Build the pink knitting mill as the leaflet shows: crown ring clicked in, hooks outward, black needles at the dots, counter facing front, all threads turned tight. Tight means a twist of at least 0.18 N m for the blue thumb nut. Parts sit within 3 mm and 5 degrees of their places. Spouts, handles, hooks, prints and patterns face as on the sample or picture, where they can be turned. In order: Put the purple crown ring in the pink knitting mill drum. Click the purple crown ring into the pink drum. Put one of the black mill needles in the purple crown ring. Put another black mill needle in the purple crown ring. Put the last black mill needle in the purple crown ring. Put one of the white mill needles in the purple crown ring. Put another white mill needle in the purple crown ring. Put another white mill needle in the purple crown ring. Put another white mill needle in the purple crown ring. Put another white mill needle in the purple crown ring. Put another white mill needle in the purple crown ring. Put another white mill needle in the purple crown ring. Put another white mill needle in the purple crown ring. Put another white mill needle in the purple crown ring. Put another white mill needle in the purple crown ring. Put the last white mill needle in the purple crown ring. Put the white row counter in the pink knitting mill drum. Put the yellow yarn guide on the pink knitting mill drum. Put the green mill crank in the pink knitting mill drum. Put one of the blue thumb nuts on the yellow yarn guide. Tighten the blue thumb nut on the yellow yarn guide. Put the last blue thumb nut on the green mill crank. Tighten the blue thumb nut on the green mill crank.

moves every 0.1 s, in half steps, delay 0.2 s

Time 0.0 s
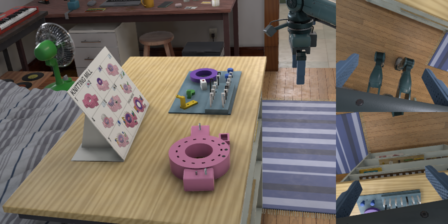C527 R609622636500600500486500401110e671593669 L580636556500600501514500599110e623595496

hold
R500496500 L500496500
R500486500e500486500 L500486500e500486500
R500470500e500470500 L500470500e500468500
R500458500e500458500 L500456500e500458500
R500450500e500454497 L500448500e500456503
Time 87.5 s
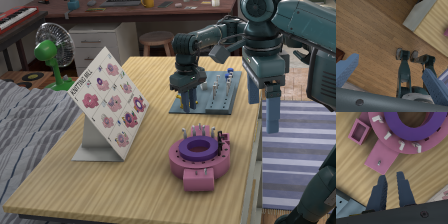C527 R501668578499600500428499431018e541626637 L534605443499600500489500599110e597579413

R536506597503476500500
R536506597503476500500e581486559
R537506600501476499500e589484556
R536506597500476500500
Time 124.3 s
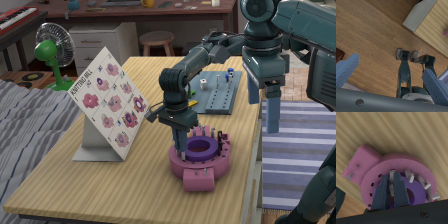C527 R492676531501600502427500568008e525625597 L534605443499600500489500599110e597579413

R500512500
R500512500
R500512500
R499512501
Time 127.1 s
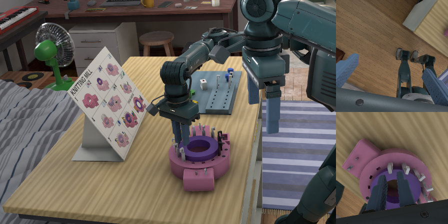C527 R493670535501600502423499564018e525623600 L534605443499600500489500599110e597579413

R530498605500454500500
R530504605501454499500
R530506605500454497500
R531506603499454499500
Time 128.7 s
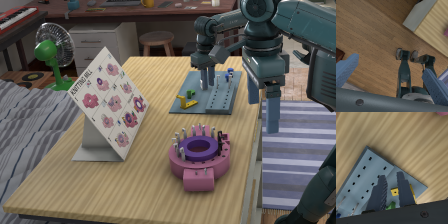C527 R519670625498600501422499438018e580620665 L534605443499600500489500599110e597579413

R530504605501452501500
R528504603501452501500
R528508600503454500500
R526526596503456500500
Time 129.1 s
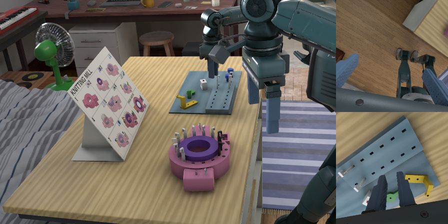C527 R526671650497600501451499413018e601618669 L534605443499600500489500599110e597579413

R523544582501460501500
R514560553500474500500
R504564520
R499556504
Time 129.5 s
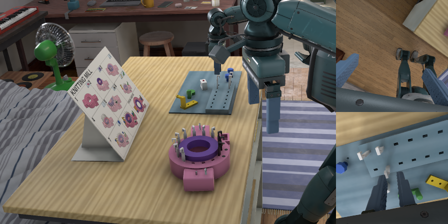C527 R531677666497600501475500403018e607616669 L534605443499600500489500599110e597579413

R499540501
R500522500
hold
hold
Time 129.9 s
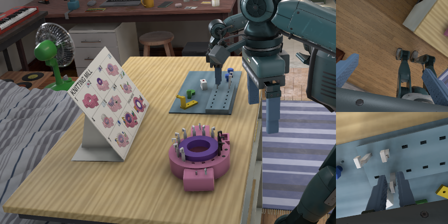C527 R531688668497600501477500403018e606616669 L534605443499600500489500599110e597579413

hold
R500498500500500500489
hold
hold
hold
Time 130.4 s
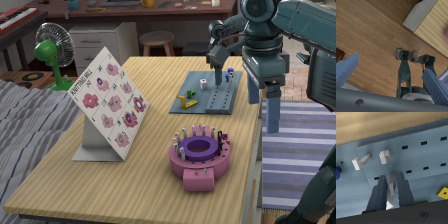C527 R531688668497600501477500403009e606616669 L534605443499600500489500599110e597579414

hold
R500500500500500500497
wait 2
R500488500
R500474500
R501464499e510504501
R500458494500502500500e506504500
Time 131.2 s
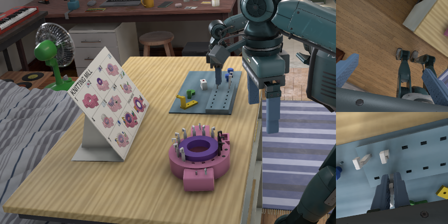C527 R531687668497600501477500403008e606616669 L534605443499600500489500599110e597579414

R493450469500510500500e497502500
R488446441500520500500e486504501
R481456416500528500500e470506500
R478476402499534499500
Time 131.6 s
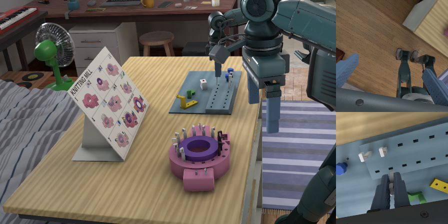C527 R531678665497600501474500403008e607616669 L534605443499600500489500599110e597579413

R476488395499536499500
R476488392497536500500
R477488391497536500500
R476490392497536500500
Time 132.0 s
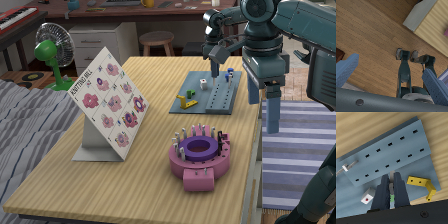C527 R525671642497600502449500414008e595618668 L534605443499600500489500599110e597579413

R474490394499536499500
R474490391499536499500
R476490392497536500500e408502468
R476490392497538500500
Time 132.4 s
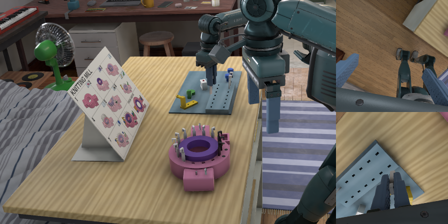C527 R521669621498600501431499428008e582620666 L534605443499600500489500599110e597579413

R476488395497536500500
R474490394499536499500
R474490391499536499500
R476488392499536501500
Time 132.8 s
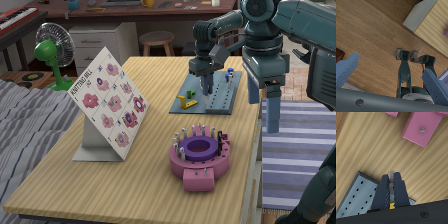C527 R515666595498600500413499451008e557621654 L534605443499600500489500599110e597579413

R474488394499536501500
R474490394497536500500e430492416
R476490392499536499500e437488414
R476490392499536501500
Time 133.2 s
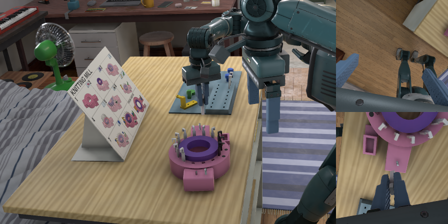C527 R510664575498600500404499473008e543621641 L534605443499600500489500599110e597579413

R476492395499536501500
R476494395497536500500
R476506395499536499500
R476520401499534499500
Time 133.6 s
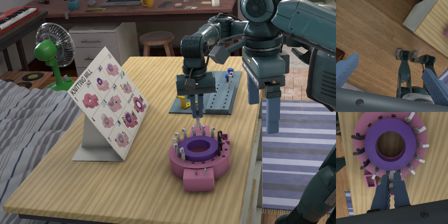C527 R505662551499600500400499500008e531619621 L534605443499600500489500599110e597579413

R479546422499528501500
R484564448499522501500
R490556475
R495538493
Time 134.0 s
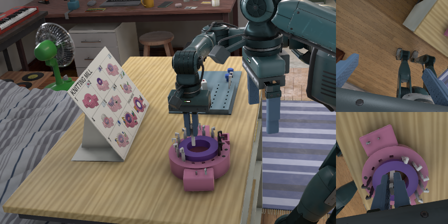C527 R500667530499600500403499525008e526620601 L534605443499600500489500599110e597579413

R500518500
hold
hold
R499500501
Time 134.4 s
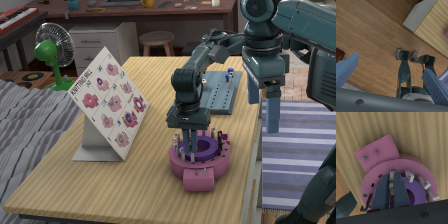C527 R499676527499600499404499530008e525625598 L534605443499600500489500599110e597579413

R499502501
R499506501
R500508500
R500510500
R500512500
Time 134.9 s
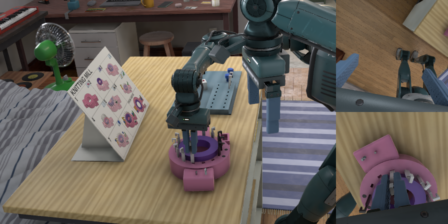C527 R499676527499600499404499530008e525625598 L534605443499600500489500599110e597579413

R500512500
R500512500
R500512500
R500512500
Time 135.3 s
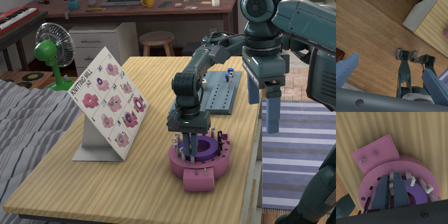C527 R499679527499600499404499530008e526626598 L534605443499600500489500599110e597579413

R500510500
R500510500
R500512500
R500512500
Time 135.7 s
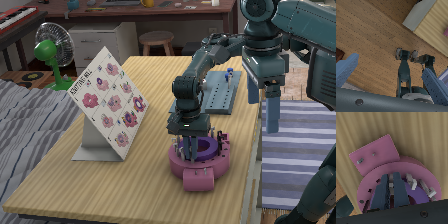C527 R499681527499600499404499529008e526627598 L534605443499600500489500599110e597579413

R500512500
hold
hold
hold
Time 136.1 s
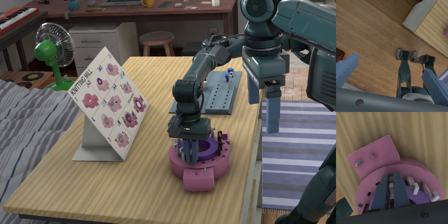C527 R499684527499600499404499529008e526628598 L534605443499600500489500599110e597579413

R500500500500500500510
hold
hold
hold
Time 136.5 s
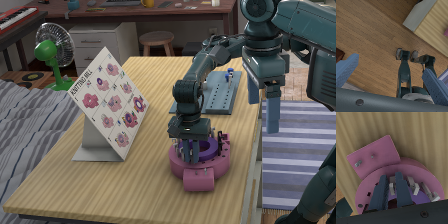C527 R499684527499600499404499529018e526629598 L534605443499600500489500599110e597579413

hold
hold
hold
R501484501
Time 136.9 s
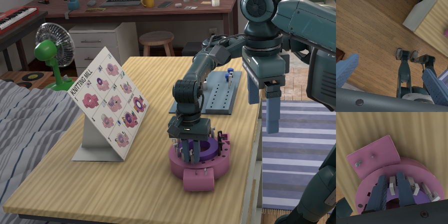C527 R499684527499600499404499529018e526629598 L534605443499600500489500599110e597579413

R503464503
R505436510500498500500
R510422522500492500500
R520436556500480500500
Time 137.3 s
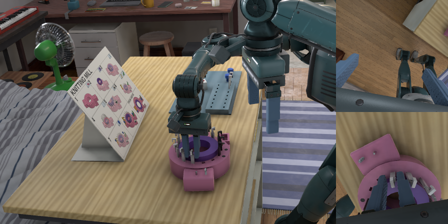C527 R499679528499600499404499529018e526627599 L534605443499600500489500599110e597579413

R529464588501470501500
R532488604501466501500
R535500604501464499500
R535506604501462499500
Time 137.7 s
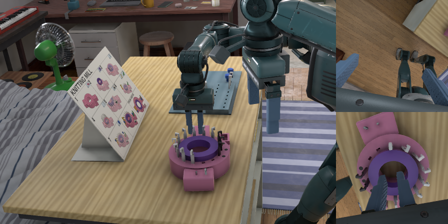C527 R504667541498600499401498514018e527621610 L534605443499600500489500599110e597579413

R532506604501464499500
R534504606503464500500
R534504606501464501500
R532504604500464500500
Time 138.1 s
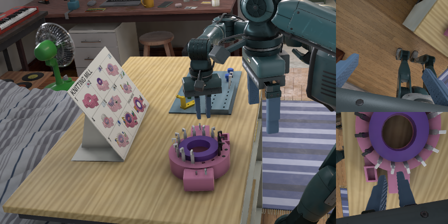C527 R512668567498600500402498483018e540622637 L534605443499600500489500599110e597579413

R532504604501464499500
R534504603503464500500
R534504603503464500500
R532504604503464500500
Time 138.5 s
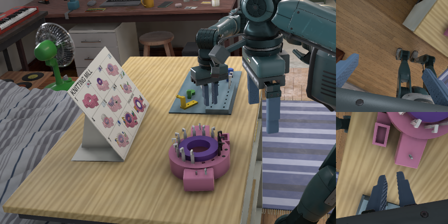C527 R518668587498600500408498460018e553622651 L534605443499600500489500599110e597579413

R531504603503464500500
R532504602501464499500
R534504603501464499500
R532504604503464500500
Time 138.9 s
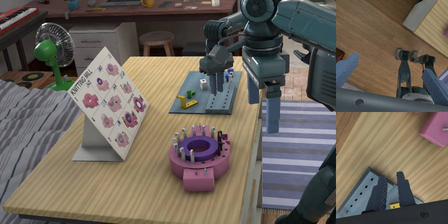C527 R527669613498600500425498434018e581620666 L534605443499600500489500599110e597579413

R531504603501464501500
R531502603501464501500e590494508
R532504604503464500500e584496500
R532504604503464500500
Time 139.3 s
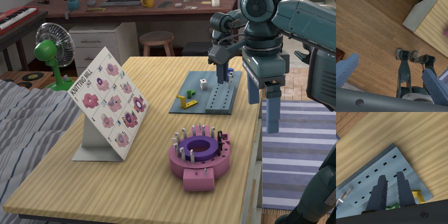C527 R533670632497600500442499419018e597617669 L534605443499600500489500599110e597579413

R534508603503464500500
R531524597503464500500
R526542588503468500500
R514558553501480501500e514500496
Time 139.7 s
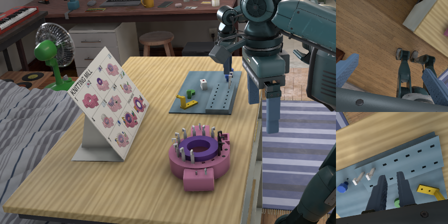C527 R540672655497600501465500406018e614616668 L534605443499600500489500599110e597579413

R504566522500492500500e499508501
R500558506e490504502
R497542500
R500522500
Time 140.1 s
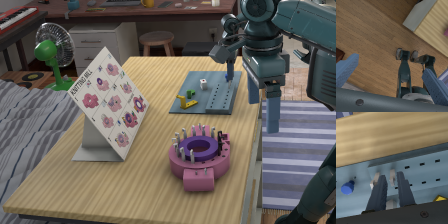C527 R543686665497600501477500403018e618615667 L534605443499600500489500599110e597579413

hold
hold
hold
R499500499500500500489
hold
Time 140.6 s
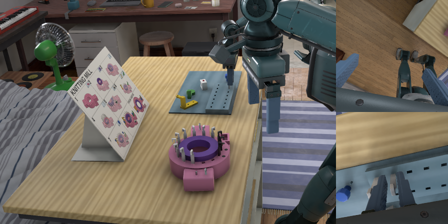C527 R543689665497600501477500403018e617615667 L534605443499600500489500599110e597579413

hold
hold
hold
R500500500500500500497
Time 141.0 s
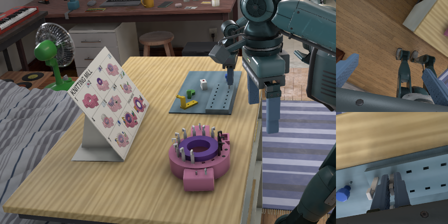C527 R542689665497600501477500403008e617615667 L534605443499600500489500599110e597579413

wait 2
R500486500
R501474499
R501464499
R500456494
R494448471500506500500
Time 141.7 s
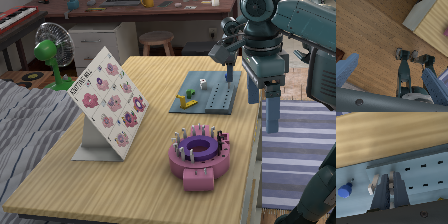C527 R543685665497600501477500403008e618615667 L534605443499600500489500599110e597579413

R489446444500514500500
R480458418500522500500e468512506
R475474402499526499500
R472484397499526499500
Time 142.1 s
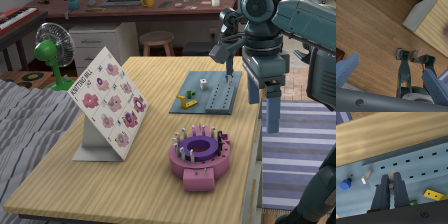C527 R541674656497600501470500405008e618615667 L534605443499600500489500599110e597579413

R474490394499526499500
R474490394499526499500
R473490395499526499500
R472490394497526500500
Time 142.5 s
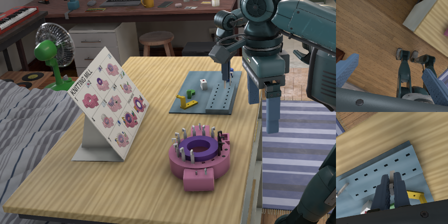C527 R535670634498600501452500412008e605617669 L534605443499600500489500599110e597579413

R473490392497526500500
R474490394499526499500
R473490395499528499500e389504462
R472488394499528501500e391500451
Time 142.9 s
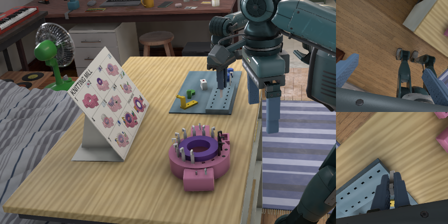C527 R529668611498600501437499423008e584619667 L534605443499600500489500599110e597579413

R472488394499526501500e393500439
R472490394499526499500e399498433
R473490395499526499500e407496424
R473490395499526501500
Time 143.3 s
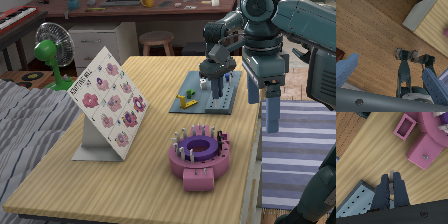C527 R523666587498600501423499437008e560620656 L534605443499600500489500599110e597579413

R473488395499526501500
R473490395497526500500
R473490395497526500500
R473492395499526499500
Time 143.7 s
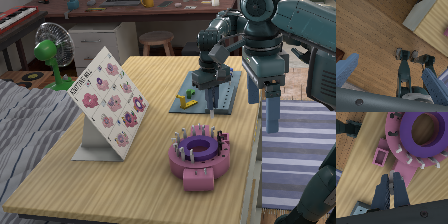C527 R517663561499600501410499456008e537619633 L534605443499600500489500599110e597579413

R473494392500526500500
R472506394499526501500
R472520402499524501500
R478546426499520499500
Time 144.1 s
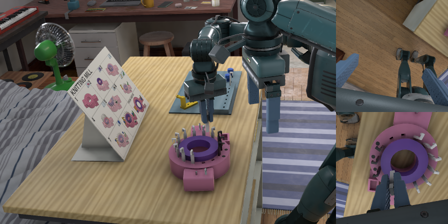C527 R511662541499600501404500472008e529618616 L534605443499600500489500599110e597579413

R483564447497516500500
R490556475499508501500
R497536495
R499518501
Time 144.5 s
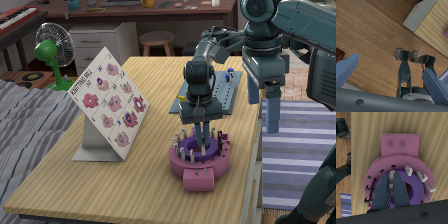C527 R507673526500600500401500485008e525623599 L534605443499600500489500599110e597579413

hold
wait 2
R500500500
R500504500
R499506501
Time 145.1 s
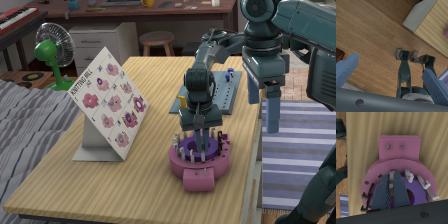C527 R507676526499600500401499485008e526624599 L534605443499600500489500599110e597579413

R499510501
R500512500
R500512500
R500512500
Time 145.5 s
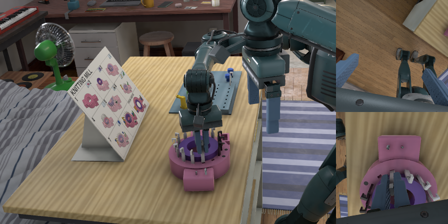C527 R507677526499600500401499485008e526625600 L534605443499600500489500599110e597579413

R500512500
R500512500
R500510500
R500510500
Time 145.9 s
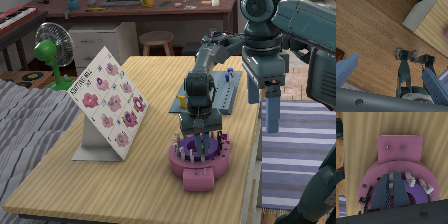C527 R507680526499600500401499485008e526627600 L534605443499600500489500599110e597579413

R500512500
R500512500
R500512500
R500510500
